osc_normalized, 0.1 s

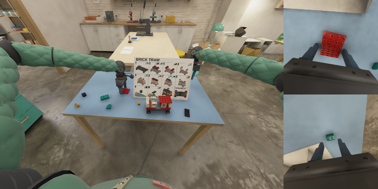R 898 -331 65, -24 3 -97, -11 -99 0, 46. L 737 230 13, 0 0 -100, -99 14 0, 78. Base. Head 6 43. Camera 147 9 540, 72 8 -69, 11 -99 0

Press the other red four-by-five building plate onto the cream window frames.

[-0.002, -0.001, 0.002, 0.000, 0.000, 0.000, 0.17, 0.000, 0.000, 0.000, 0.000, 0.000, 0.000, -0.41, 0.000, 0.000, 0.000, 0.000, 0.000]
